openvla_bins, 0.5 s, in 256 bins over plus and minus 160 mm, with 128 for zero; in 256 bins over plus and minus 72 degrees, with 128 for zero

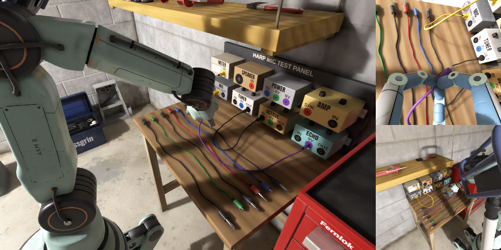R 59 -38 726, 14 19 97, 99 0 -14, 1, tips 0 -9 133, 6 3 129, -8 7 133. Base. Camera 535, -6 -80 -60

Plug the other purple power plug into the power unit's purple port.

225 122 100 149 143 169 0 128 128 128 128 128 128 128 128 128 128 128 128
